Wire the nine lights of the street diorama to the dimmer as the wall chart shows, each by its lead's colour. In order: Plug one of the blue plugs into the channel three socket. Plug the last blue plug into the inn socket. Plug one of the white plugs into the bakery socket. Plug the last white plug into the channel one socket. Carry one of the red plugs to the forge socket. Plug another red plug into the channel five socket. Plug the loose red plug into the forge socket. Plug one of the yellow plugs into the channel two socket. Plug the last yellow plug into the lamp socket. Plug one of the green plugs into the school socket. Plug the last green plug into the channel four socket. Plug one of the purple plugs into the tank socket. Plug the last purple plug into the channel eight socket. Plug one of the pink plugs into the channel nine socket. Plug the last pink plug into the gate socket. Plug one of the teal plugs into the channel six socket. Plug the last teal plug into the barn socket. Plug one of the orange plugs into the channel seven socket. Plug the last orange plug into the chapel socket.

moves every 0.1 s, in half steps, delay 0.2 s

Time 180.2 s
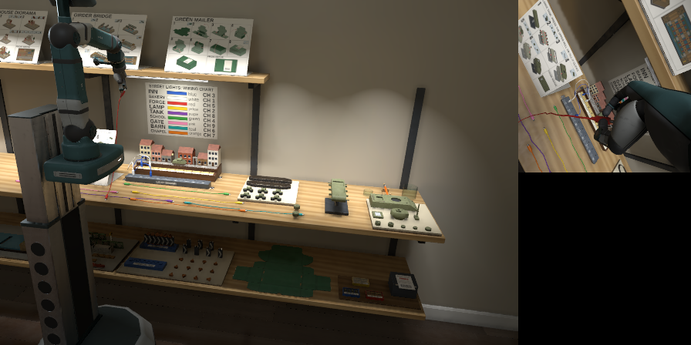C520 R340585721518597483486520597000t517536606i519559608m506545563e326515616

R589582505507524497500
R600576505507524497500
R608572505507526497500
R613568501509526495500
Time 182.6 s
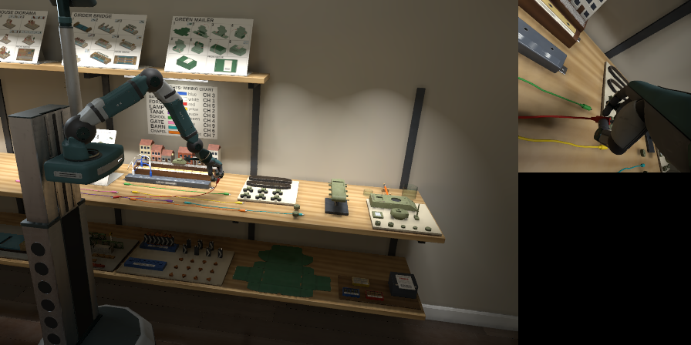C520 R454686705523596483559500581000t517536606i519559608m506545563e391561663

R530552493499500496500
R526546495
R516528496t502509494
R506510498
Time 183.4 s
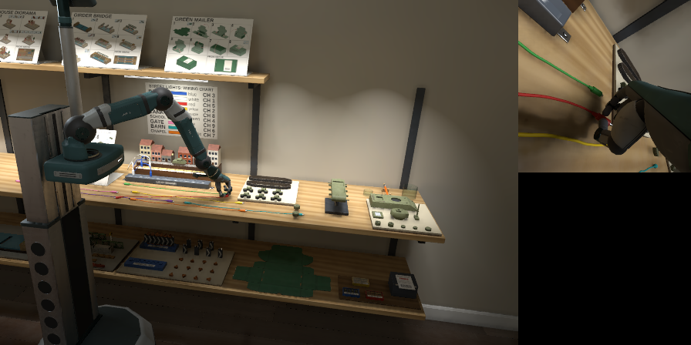C520 R463701703525595482560500580001t517536606i519559608m506545563e397574664

R509524495
hold
hold
R500500500
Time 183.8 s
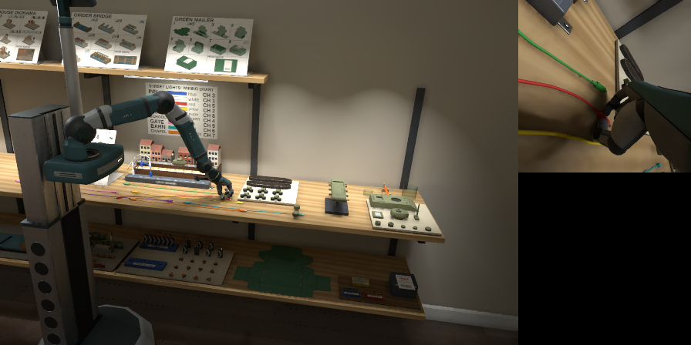C520 R465705702525595481560500580001t517536605i519559607m506545563e398578664

hold
hold
hold
R500502500495492493500t501506497i500495497
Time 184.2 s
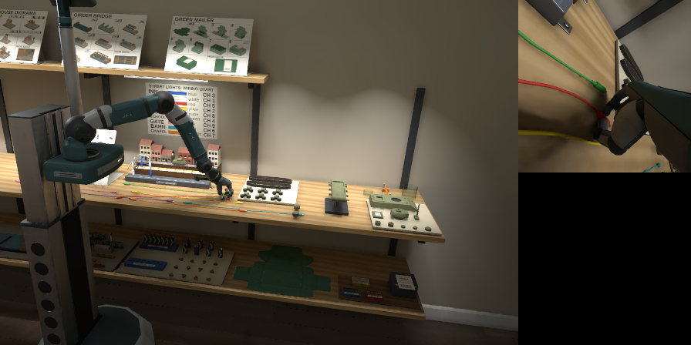C520 R464705702525595481560500580001t517536605i519559607m506545563e398578664

R500504500493482486500t500501500i500499500
R498504501488474479500t500498500i500502500
R498504501484470474500
R498504501483468470500i500501500
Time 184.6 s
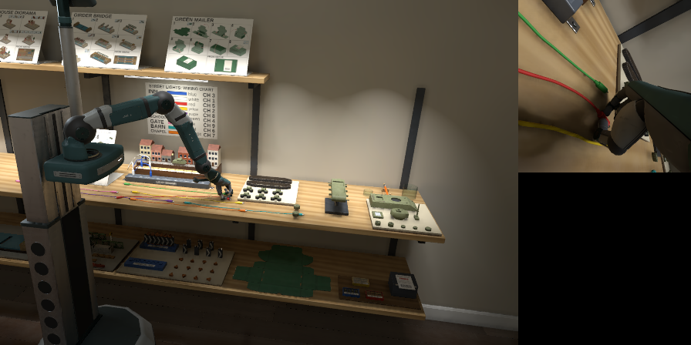C520 R465705702536591480551499586001t517536605i518559608m506545563e398579664

R497502499483470470500
R497502499484474474500
R499502498488482479500t500504501i500496501m500499511
R499502498494490489500
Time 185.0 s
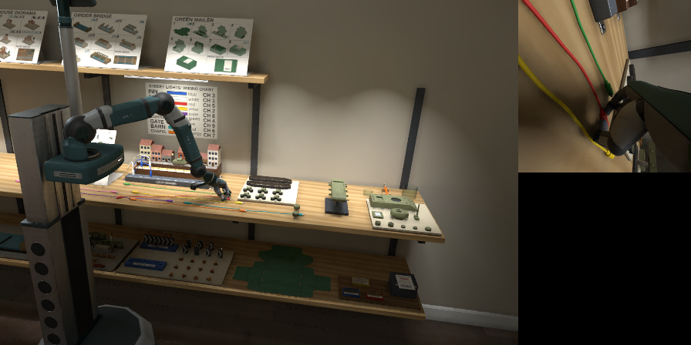C520 R465705703560577479530502595003t517534605i518560607m506545563e397580666

Rt500499501i500498501
Rt501500499i500499499
Rt501503497i501497497m500500498
R501504497t501506497i501496497m500500497
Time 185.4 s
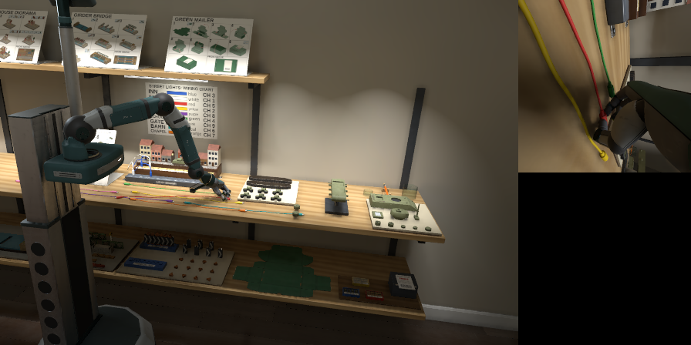C520 R465704703563575480527503596002t517534606i518559608m507543574e397581666

R501502497499498496500
R499502498494488479500i501495499m500500497
R499502498492478460500m500500497
R497502499493484469500i500496499m500500497
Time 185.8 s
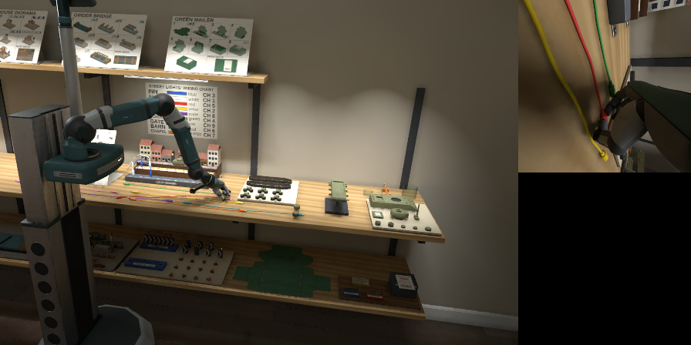C520 R466704703568571481524503597001t518535606i519559607m507544571e398582666

Ri500496498m500500497
Rm500500497
Rm500500497
Rt501506497i501495497m500500497
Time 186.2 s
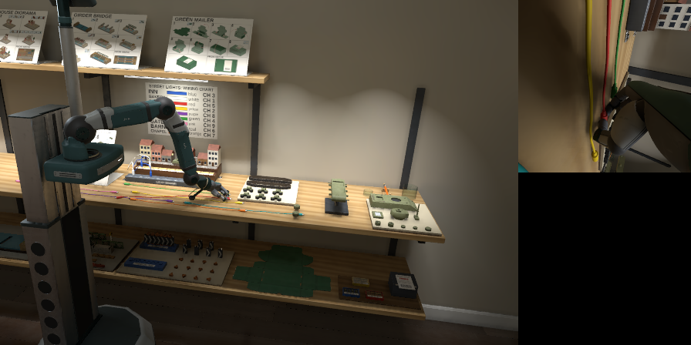C520 R466704703578560484517504598001t517535606i518559607m507544567e398585667

Rt501509495i501492496
R500500500m500501498
R500488500t501510495i502491496
R501470502
R497448503505504502500t501507497i501494497m500501499
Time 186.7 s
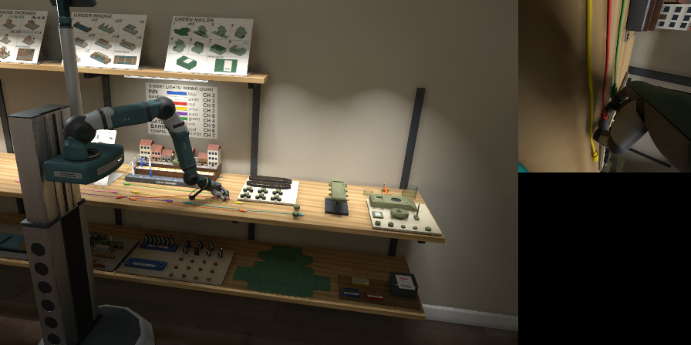C520 R466703703578560484517504598001t517536606i518559608m507544563e398584667

R489428506514508508500t501504498i500496498
R479416512526516518500
R471412519536522527500t501505498
R465412521542526531500t501506497i501495498
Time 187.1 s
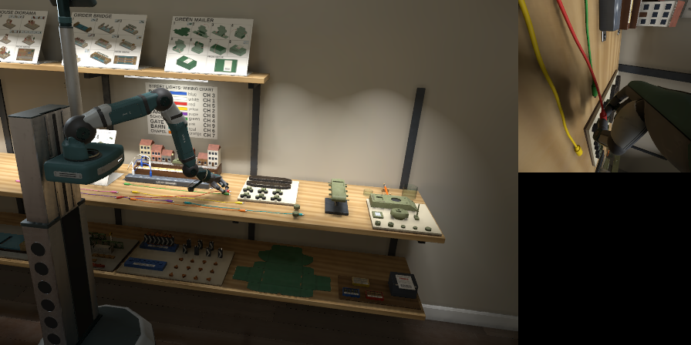C520 R463690705573567486523495597001t518535606i518558608m507545563e394571666

R465412520544528533500t500507496i501494497
R464414518544530533500t501508495i502493496
R462418518545530535500t501509495i502492496
R462422518543530535500t501510495i501491495
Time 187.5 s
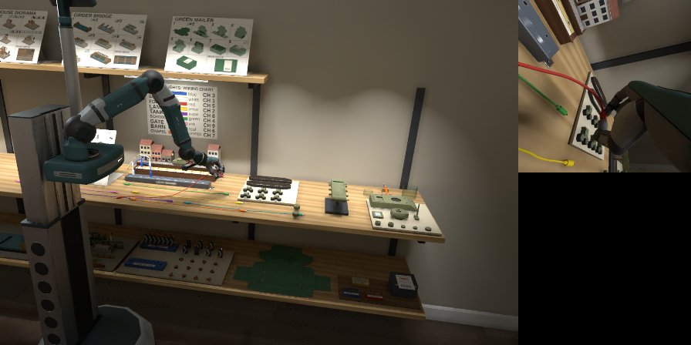C520 R454669710551586500549471583001t517536606i519558608m507545563e385553663

R461424516543530535500i501491495
R461424515542530533500
R461424515542530533500
R459428515541530536500t501508495i501493496
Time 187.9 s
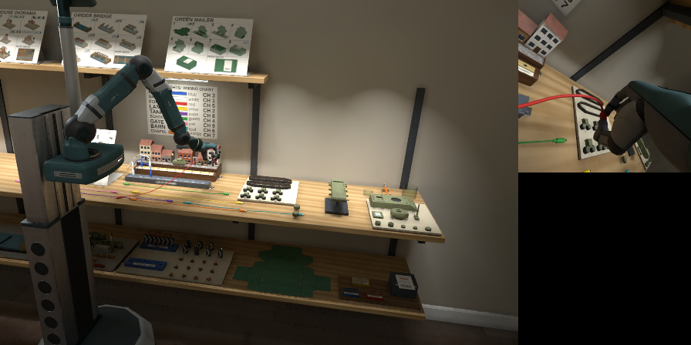C520 R444653714530593520573464558001t517536606i518558608m507545563e375540658

R456430519542530538500t501509495i501492496
R451434523542528538500t501506497i501495498
R441442526542528538500t501505497i501496498
R429456533542524538500t501505498
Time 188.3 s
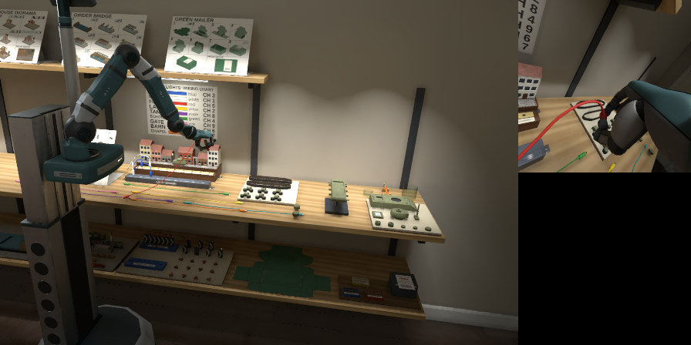C520 R434639719512589544591473530001t517536606i518558608m507545563e365530652

R418472543540520539500
R409502553531510533500
R405534559522500526500t501506497i501495498
R407562560512490515500t501508496i501494497
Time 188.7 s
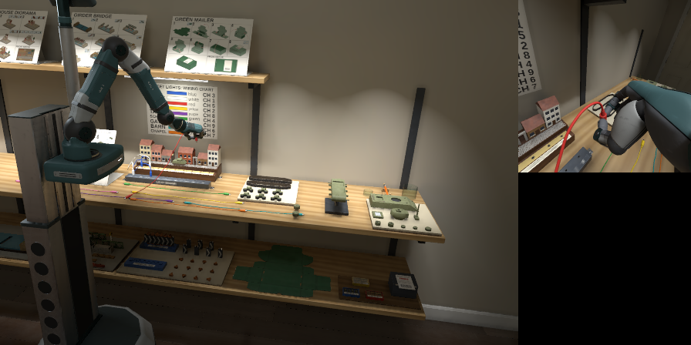C520 R418634727499577564598490514001t518536606i519558608m507545563e356526652

R411578559505484507500i501493496
R413586554501480502500t501509495i501492496
R416588548500480500500t501510494i501491495
R419590545500480500500i502491495
